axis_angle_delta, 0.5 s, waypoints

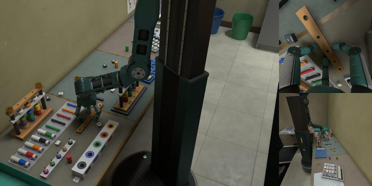R 247 -224 15, 0 0 -100, 49 87 0, 49, tips 0 -33 152, 28 16 152, -28 16 152. Base. Camera 654 757 1008, -45 -63 -63, -81 59 0

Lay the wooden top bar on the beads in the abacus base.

position: 0.0 0.0 0.0; rotation: -0.31 0.09 0.95 0.3; gripper: 2.9; thumb: 0.0 1.1 -0.2; index: -1.3 -0.7 -0.3; middle: 1.2 -0.7 -0.3
base: 0.0 0.0 0.0
